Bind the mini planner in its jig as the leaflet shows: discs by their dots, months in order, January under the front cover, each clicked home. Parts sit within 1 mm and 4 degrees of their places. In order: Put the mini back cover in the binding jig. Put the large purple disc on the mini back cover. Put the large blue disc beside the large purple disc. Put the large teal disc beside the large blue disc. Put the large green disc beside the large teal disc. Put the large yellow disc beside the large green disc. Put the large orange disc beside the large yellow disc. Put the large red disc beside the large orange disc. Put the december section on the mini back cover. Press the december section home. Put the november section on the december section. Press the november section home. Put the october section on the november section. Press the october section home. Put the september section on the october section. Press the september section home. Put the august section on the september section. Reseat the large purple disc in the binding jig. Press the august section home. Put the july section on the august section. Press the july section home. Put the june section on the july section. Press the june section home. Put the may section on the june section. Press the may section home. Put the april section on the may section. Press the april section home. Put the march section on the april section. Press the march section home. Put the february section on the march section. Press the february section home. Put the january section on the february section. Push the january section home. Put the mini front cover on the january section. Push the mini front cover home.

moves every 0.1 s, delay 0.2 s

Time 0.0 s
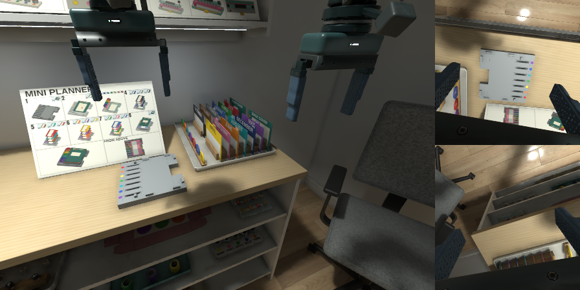C530 R546527332499600500404499473110e599487280 L461521337500600499404500474110e434483269 E485530

hold
E498510
E492536
E485569
E480595
E478604
E481591
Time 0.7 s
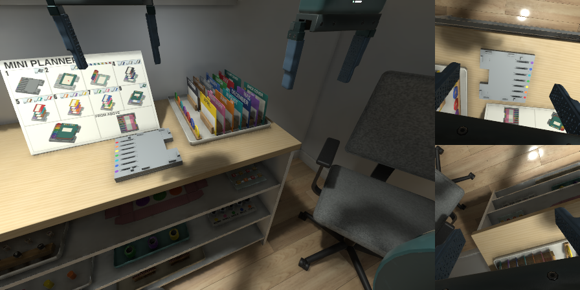C543 R541522337499600500405499468110e597482288 L456516338500600499405500469110e432478269 E482543

E487560
hold
hold
hold
hold
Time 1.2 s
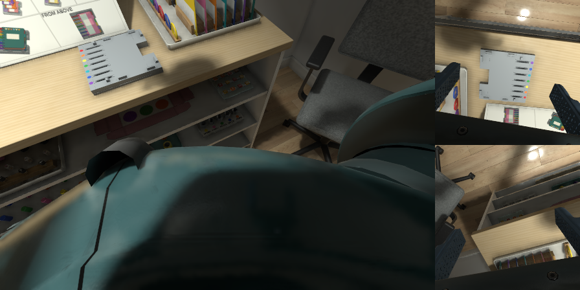C562 R533517345499600500407499462110e592476300 L449510340500600499407500462110e429473269 E478562

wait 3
R500496500e500496500 L500496500e500496500
R500489500e500489500 L500489500e500489500
R500481500e500482500 L500481500e501482500
R500475500e499478499 L500475500e502480501
R500474500e499478499 L500474500e502480501
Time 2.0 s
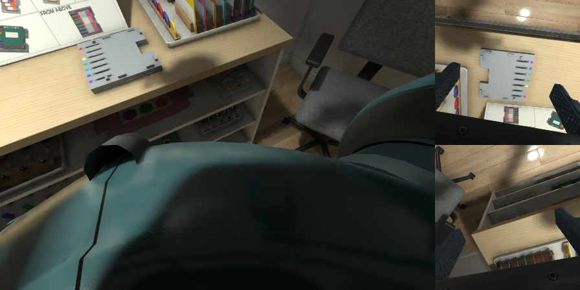C562 R533516345499600500408499462110e592476300 L449510340500600499407500462110e430473269 E478562

R500479500e500479500 L500479500e500480500
R500480500e500479500 L500480500e499479500
R500479500e500479500 L500479500e500479500
R500480500e500480500 L500480500e500480500
R500486500e501482501 L500485500e498480499
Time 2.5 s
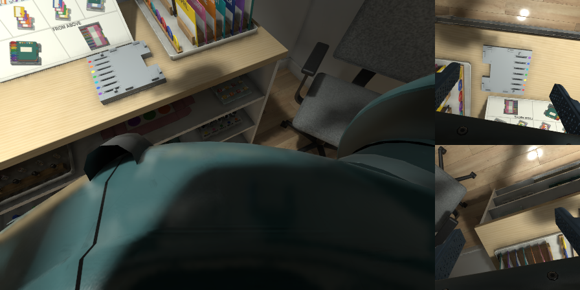C562 R533515345499600500408499462110e592476300 L449508340500600499407500462110e430473270 E478562

R500493500e502488501 Le497486499
hold
hold
hold
hold
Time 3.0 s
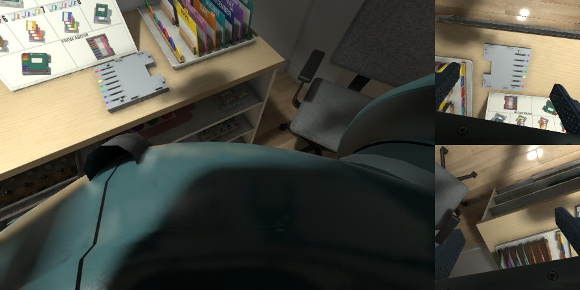C562 R533517345499600500408499462110e592476300 L449511340500600499407500462110e429473269 E478562

hold
R501500500500501500500
R503499501501503501500
R507498502501506501500
R510498503501509502500
R514497504502512502500
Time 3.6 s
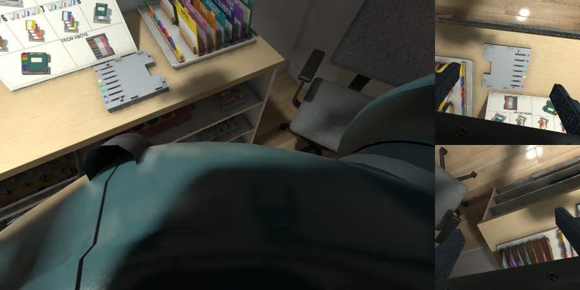C562 R535516346498600501406499466110e594477300 L449510340500600499407500462110e429473269 E478562

R517497505503516503500
R521497505503519504500e514504487
R524497505502521505500e516505485
R526498505502524506500e518509486
R527499506502527507500e520513486
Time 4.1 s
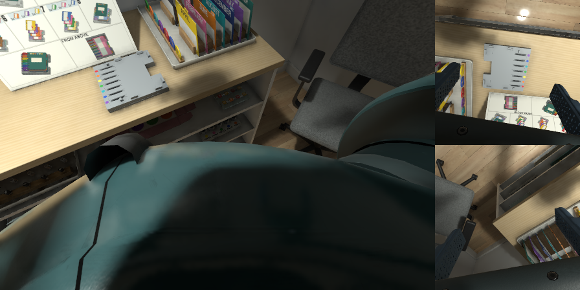C562 R545515349492599507400493497110e601480294 L449510340500600499407500462110e429473269 E478562

R529501505501528509500e520515485
R529503505500529510500
R529506505499531511500
R527509505498532512500
R524512505496532513500e519526489
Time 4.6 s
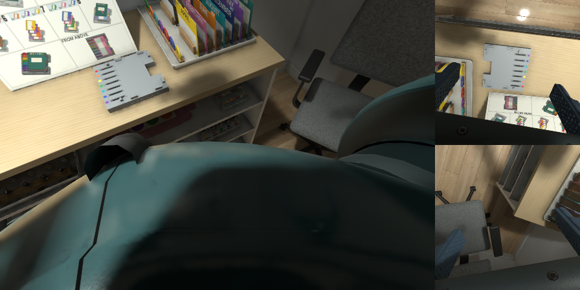C562 R561516352480597515416476549110e613489286 L449510340500600499407500462110e429473269 E478562

R521515506494532514500
R516518506493532515500
R510520507492530515500e514533499
R504520508491529516500e511534503
R498520510489528516500e507533508
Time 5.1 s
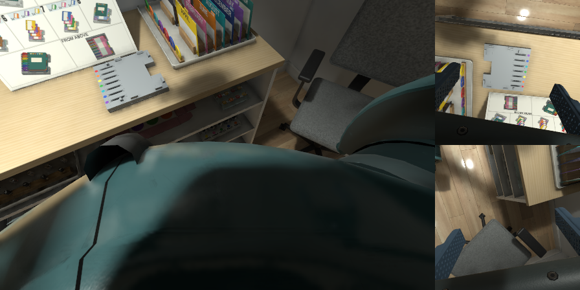C562 R571525355464591520467467589110e622506283 L449510340500600499407500462110e429473269 E478562

R491520511488526515500e504532511
R484519511487525514500e501530515
R477517511486523513500e498528519
R472515511485520512500e495524523
R469517511485517508500
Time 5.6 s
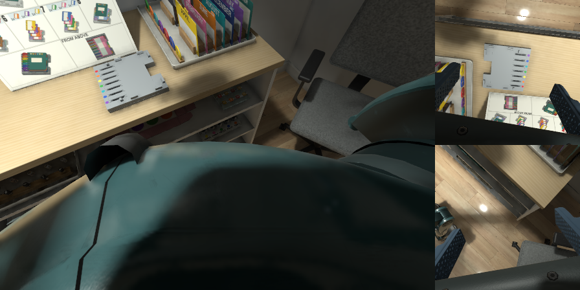C562 R563536361448583520524492597110e623523290 L449510340500600499407500462110e429473269 E478562

R466517510486515504500e487519529
R463516508488513502500e485512529 Le499497500
R462512507489512500500e483505528 Le499500500
R462507506491511498500e481500529 L500500500e500503500
R462505505493511496500e480496528 Le502503500
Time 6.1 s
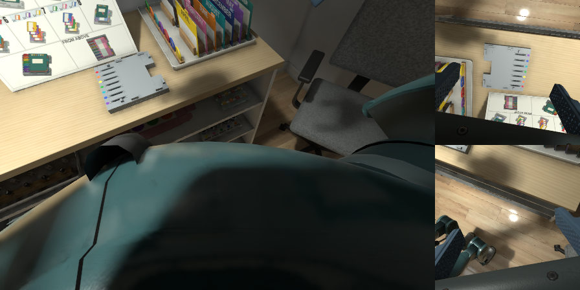C562 R546544366447584514546515587110e616532305 L449511340500600499407500462110e429473269 E478562

R464503503494511495500e480492525 Le501502500
R467500502496511495500e480489522
R470498502498510494500e480487520
R473498501499510494500e481484517
R477497501500510494500e482481514
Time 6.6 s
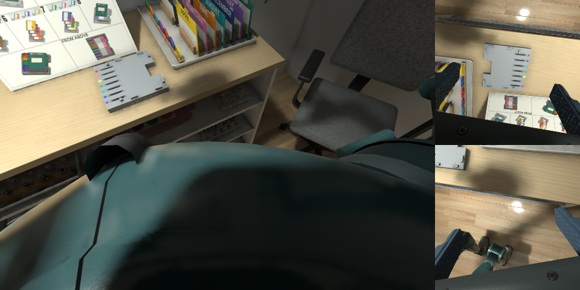C562 R525545367459590515566517573110e605527319 L449510340500600499407500462110e429473269 E478562

R481495502502510494500e484482511
R484494502503510494500e485482509
R487495502503509495500e486482507
R490495502503508496500e488483505
R492495501503507496500e490485503
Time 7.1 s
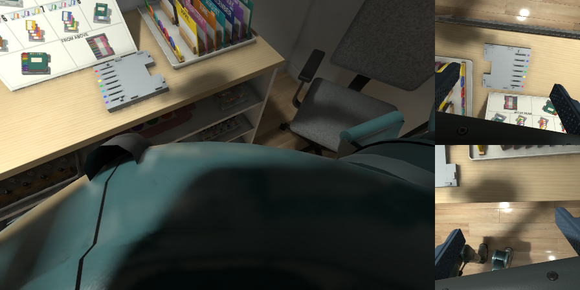C562 R516542368472593524578508561110e596516325 L449510340500600499407500462110e429473270 E478562

R494495501503506497500e491487502
R496496502503505498500e494490501
R497497501502504498500e495492501
R498498500502502499500
R499500500501501499500
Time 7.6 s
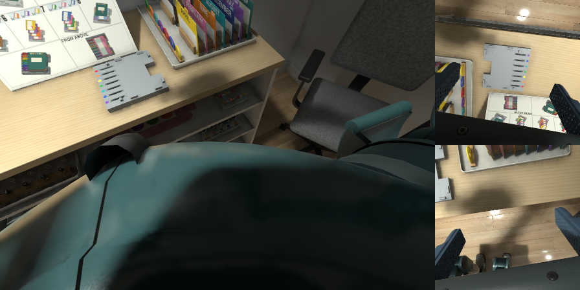C562 R513540369480593531585501553110e591510326 L449510340500600499407500462110e429473270 E478562

hold
hold
B503499497
B511495489
B522489476
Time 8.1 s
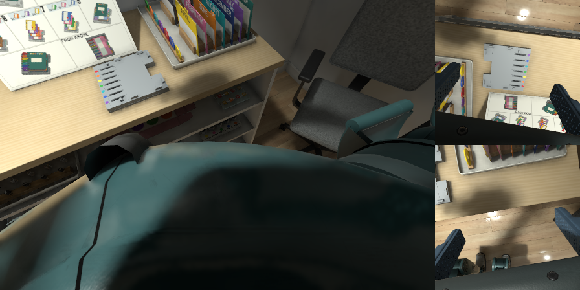C562 R513540369481593532586500552110e591509326 L449510340500600499407500462110e429473270 E478562

B533482464
B543477454
B549474447
B553472442
B555470440
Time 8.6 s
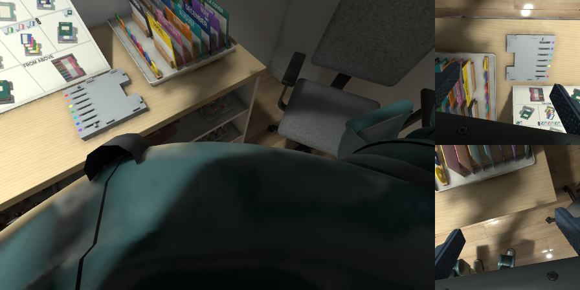C562 R513540369481593532586500552110e591509326 L449510340500600499407500462110e429473270 E478562

B554470441
B551472444
B545476451
B537481459
B527486470
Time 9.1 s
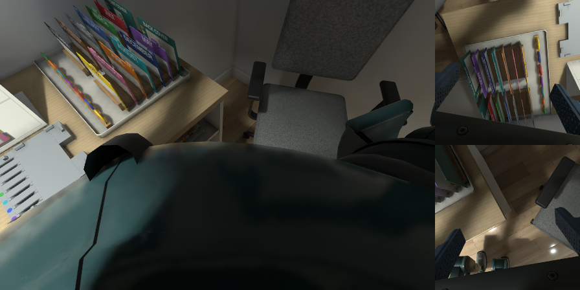C562 R513540369481593532586500552110e591509326 L449510340500600499407499462110e429473269 E478562

B516492482
hold
hold
hold
hold
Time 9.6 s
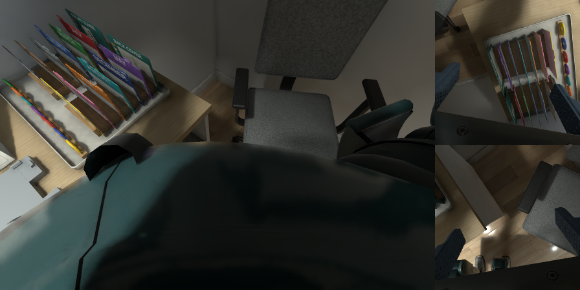C562 R513540369481593532585500552110e591509326 L449510340500600499407500462110e429473270 E478562

hold
hold
R500499500
hold
hold
hold
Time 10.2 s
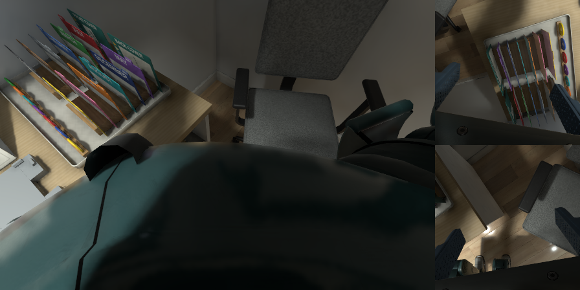C562 R513540369481593532586500552110e591509326 L449510340500600499407500462110e429473270 E478562

E504498
E522488
E553471
E587453
E615438
E629431
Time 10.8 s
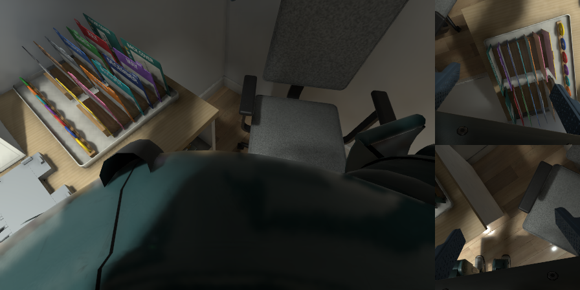C558 R530541365485593534591500541110e602510312 L462511344500600499403500474110e434474277 E485558

E627431
E609441
E578458
hold
hold
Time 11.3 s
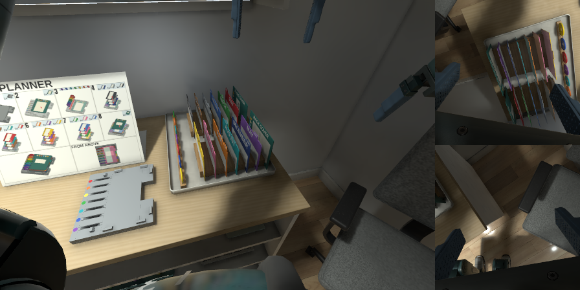C538 R601547316509593536598500478110e628516231 L535517340499600499407500537110e472480302 E522538

hold
hold
hold
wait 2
R500500500500500500460 L496502502501495500460
R500500500500500500460 L491504504501489500460
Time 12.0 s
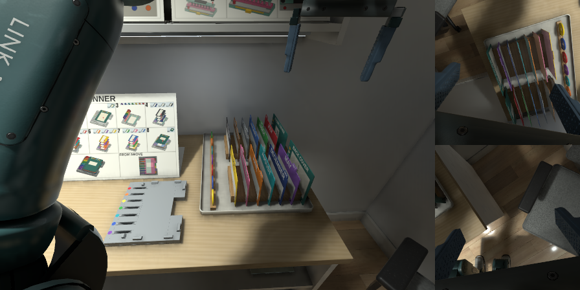C535 R610548304512593535595500468110e627518217 L546519335499600499412500547110e480481304 E528535

R500500500500500500460 L483506508502480500460e480496506
R500500500500500500460 L475510511503471500460e472495507
R500500500500500500460 L469513514504464499460e466495508
R500500500500500500460 L465514516505459499460e463500511
R500500500500500500460 L463514517505457498460e462504514
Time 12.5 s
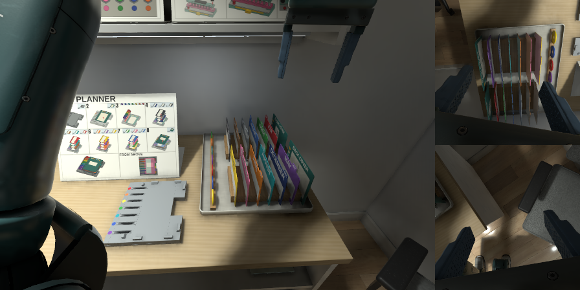C535 R610548304512593535595500468076e627518217 L538522339499600503401498512072e468479307 E528535

R499500501500500500461 L463515517505457497465e461507514
R498500501 L464515517505457494500e458509513
R496502504500499500500 L464515517505458491500e454513512
R489506513500497500500 L463515517505458489500e452516509
R481510523500496500500 L463516518506458488500e452517506
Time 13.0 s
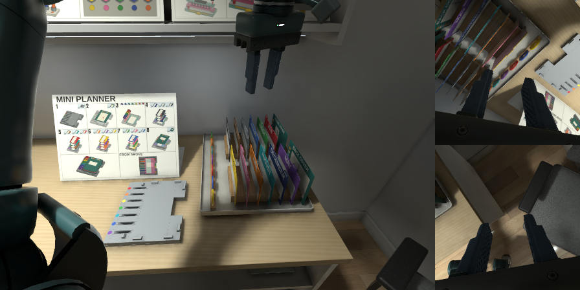C535 R609548305512593536595500468031e627518218 L518530348500599513422508438027e445483314 E528535

R472515533500494500500 L463515518506459487500e455520504
R466518541500492500500 L463515518506459487500e457524504
R462520545500491500500 L462515519506458487500e461525502
R461519545500491500500 L462515519506458488500e465527501
R462519544501491500500 L461515518506458488500e468525498
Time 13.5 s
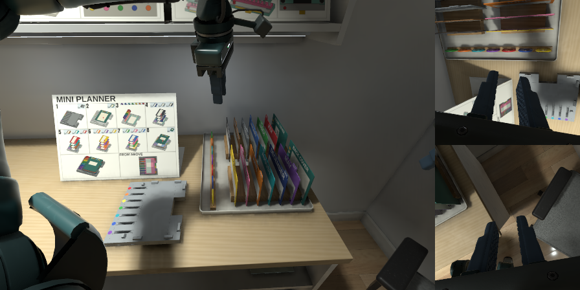C535 R596556321508593536598500479024e621517237 L497539358508596528492528404024e420495316 E528535

R462520545501491500500 L461515518506458487500e471526497
R462520545501491500500 L461515518506459487500e474526496
R463519543500491500500 L461515518506459487500e477522494
R468515537500492500500 L461515518506460485500e477527494
R475512529501494500500 L462514517507462483500e476531493
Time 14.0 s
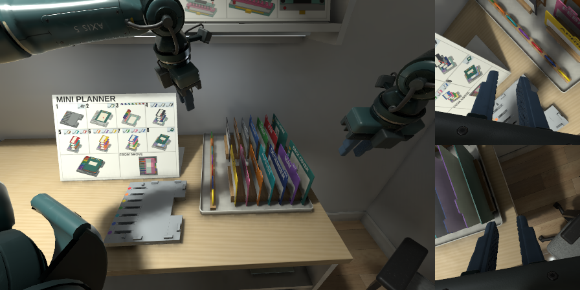C535 R574566345502593537600500496024e606521261 L476546368502590543568531433024e405509314 E528535

R485507519 L465514516508465482500
R493503509501499500500 L469511515509469482500
R498501503 L476508511508476485500
L483506508505483489500
R501500500 L492503504503492495500
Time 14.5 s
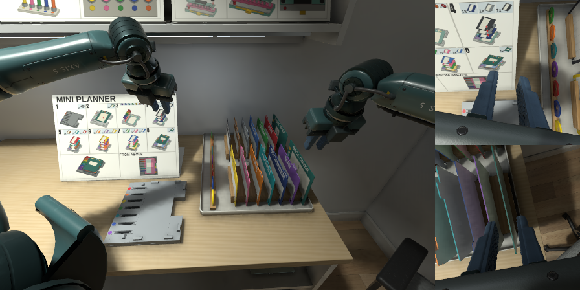C535 R565571357499593537600500503024e598524268 L457554377498583556600507493024e393524309 E528535

L497501502501497499500
L500500500
L500500500500500500500
hold
hold
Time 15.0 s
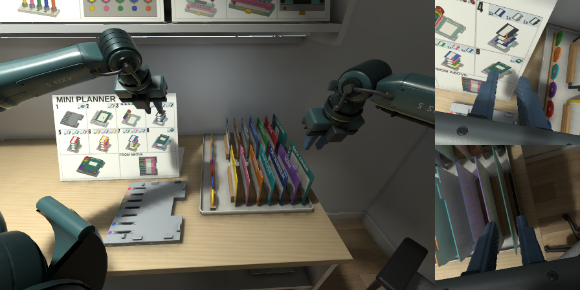C535 R565571357499593538600500503024e598524268 L453555379497581559600500505024e392526308 E528535

R499506497500499500500
R499513494
R499519493
R499521494
R499522496
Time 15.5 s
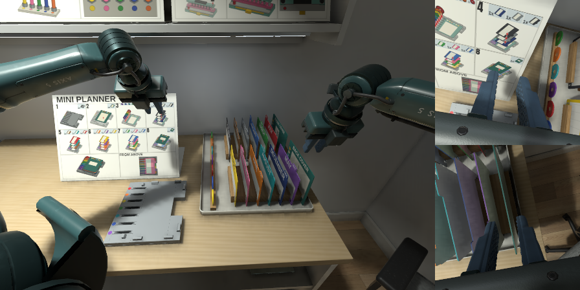C535 R564575355498593538600500504024e600526267 L453555379497581559600500505024e392526308 E528535

R500522499
R500520500
R500518500
R500511500
R500505500
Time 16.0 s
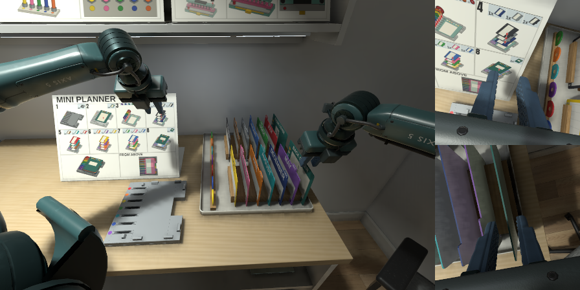C535 R564587354499593537600500504024e601531267 L453555379497581559600500505024e392526308 E528535

hold
hold
R500500500500499500476
hold
hold
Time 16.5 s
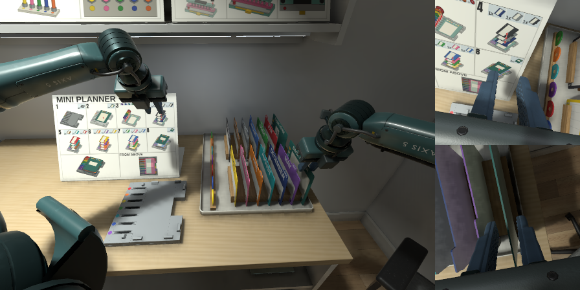C535 R564589354499593538600500504023e601532267 L453555379497581559600500505024e392526308 E528535

hold
hold
hold
hold
hold
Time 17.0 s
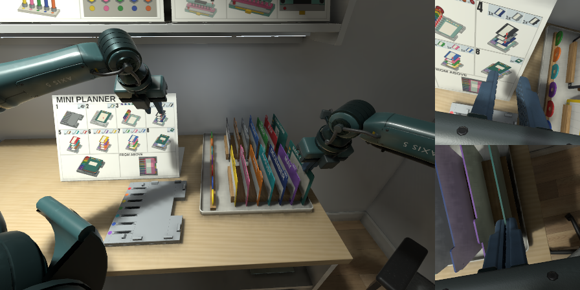C535 R564589354499593538600500504001e601532267 L453555379497581559600500505024e392526308 E528535

hold
hold
R498500500
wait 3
R499490500
R499479500
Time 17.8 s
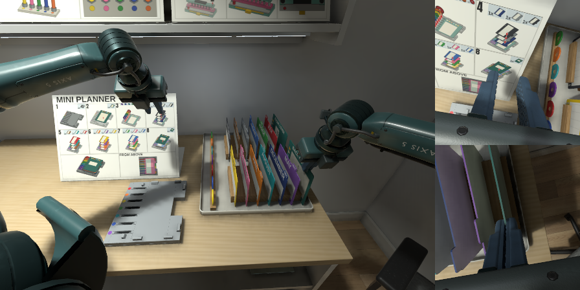C535 R564589354499593538600499504001e601532268 L453555379497581559600500505024e392526308 E528535

R498466499
R495457497500500499500
R491449493500500498500
R488446490500500496500
R484444488501500496500
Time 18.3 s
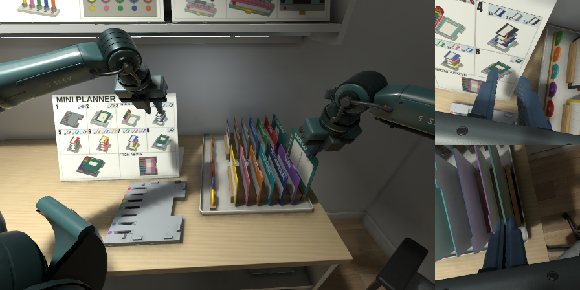C535 R562570352501593537600498504001e599522267 L453555379497581559600500505024e392526308 E528535

R479448487
R472463487500500505500
R466481487499500512500
R460501486499500518500
R455516486499500522500
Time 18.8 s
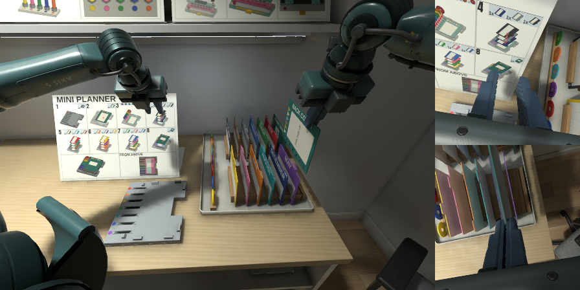C535 R549547345496593538600503504001e595511266 L453555379497581559600500505024e392526308 E528535

R454523487499500523500e511525501
R453524487499500524500e510527501
R452524486499499524500
R452525486499499524500
R452526486499500524500
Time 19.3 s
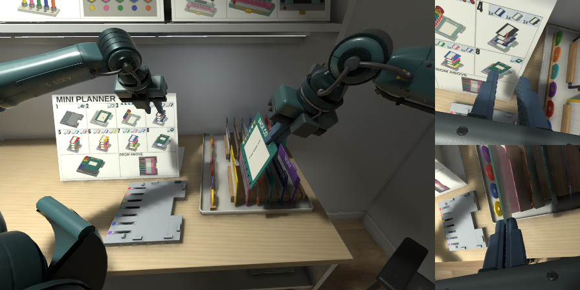C535 R523558337458583536590544504001e600524267 L453555379497581559600500505024e392526308 E528535

R451526486499500525500
R450527486499500524500
R450528485499499524500
R449528485499499524500
R449528486500500524500
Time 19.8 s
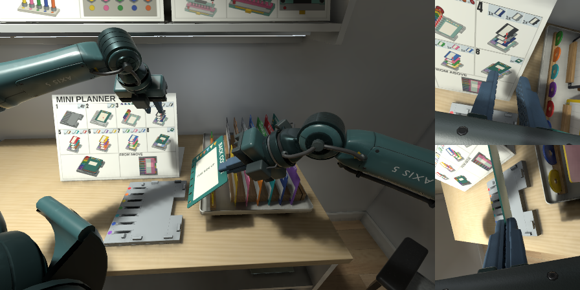C535 R496572330425557534561579503001e599548268 L453555379497581559600500505024e392526308 E528535

R451529488500500522500
R456531492499500518500
R464533499499500513500
R472532504500500508500
R482527506
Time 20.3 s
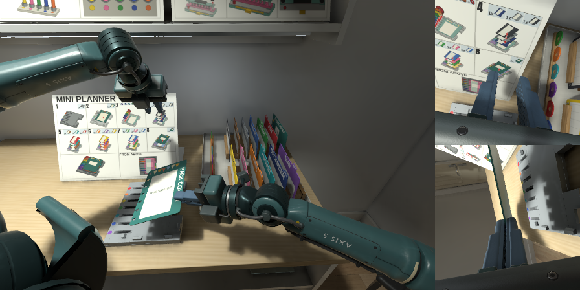C535 R472589325410527533529596501001e586574268 L453555379497581559600500505024e392526308 E528535

R489519506
R495511504500500500500
hold
hold
hold
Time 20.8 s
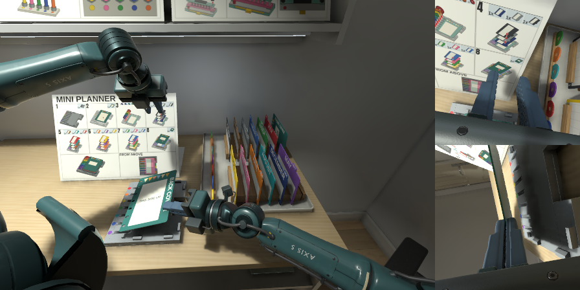C535 R466598327409524533526597501001e578582266 L453555379497581559600500505024e392526308 E528535

hold
hold
R501500500
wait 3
R502504500
R504508501500500501500
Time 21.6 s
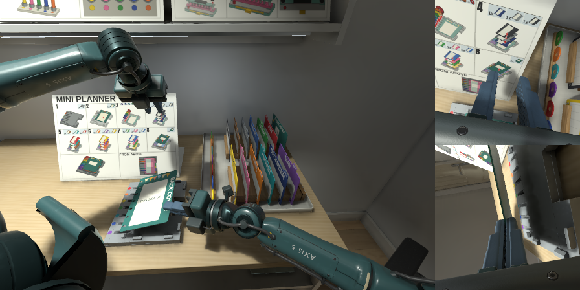C535 R466598327409524533526597501001e578582266 L453555379497581559600500505024e392526308 E528535

R505511502
R503512502500500501500
R501511501
R499509500
R499506500
